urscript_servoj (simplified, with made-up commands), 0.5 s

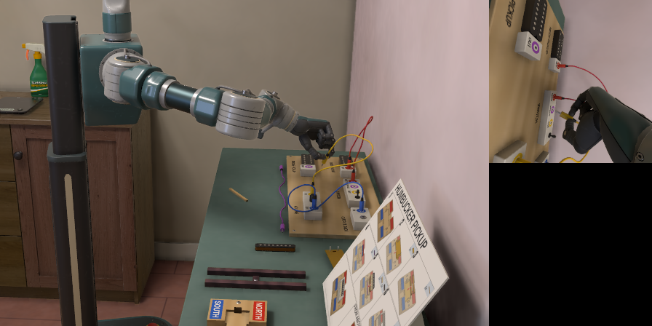R joints 84 49 -99 116 19 -77 35, 597 -184 112, 41 -63 -67, 86 51 4, 0, tips 18 35 106, 19 55 109, 7 45 63, -10 43 55, -22 42 50. Torso joints 642. Base. Camera 1 -1805 713, 20 92 -34, 98 -21 2
servoj([1.4581, 0.8509, -1.7277, 2.0260, 0.3307, -1.3502, 0.6091])
rq_move(255)
set_thumb([0.018, 0.035, 0.106])
set_index([0.019, 0.055, 0.109])
set_middle([0.007, 0.045, 0.063])
set_ring([-0.010, 0.043, 0.055])
set_little([-0.022, 0.042, 0.050])
set_torso([0.642])
set_base([0.000, 0.000, 0.0000])

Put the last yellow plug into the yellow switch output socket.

servoj([1.4468, 0.8858, -1.8601, 1.8804, 0.0297, -1.2267, 0.4751])
set_thumb([0.019, 0.046, 0.100])
set_index([0.022, 0.043, 0.101])
set_ring([-0.011, 0.043, 0.055])
set_little([-0.021, 0.042, 0.051])
set_base([0.000, 0.000, 0.0001])
